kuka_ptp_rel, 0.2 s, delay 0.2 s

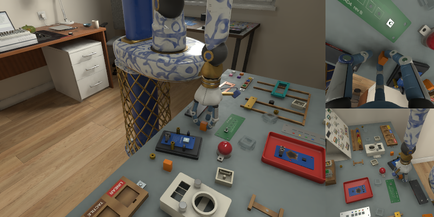R joints 16 43 1 135 -25 2 81, 349 -77 33, -1 0 -100, 33 -94 0, 31, tips 0 -27 147, 19 11 150, -18 11 150. Torso joints 585. Base. Camera 709 -555 480, -65 52 -56, 63 78 -2

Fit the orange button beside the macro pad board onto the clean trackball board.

PTP_REL {A1 2.70, A2 -3.65, A3 2.26, A4 0.98, A5 0.10, A6 2.95, A7 -1.48}
GRIP(16.0)
